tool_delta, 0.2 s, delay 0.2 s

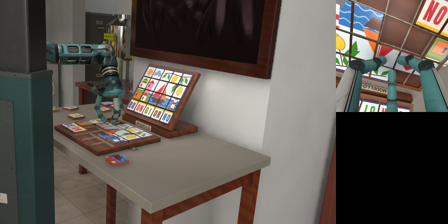R -189 340 1189, 1 100 0, -52 1 86, 27, tips 0 -22 153, 19 11 152, -19 11 152. Base. Camera 1195, 2 24 97, 100 -6 0

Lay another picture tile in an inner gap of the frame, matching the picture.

R520580494500501475544t500476500i521512500m479512500 B500500500
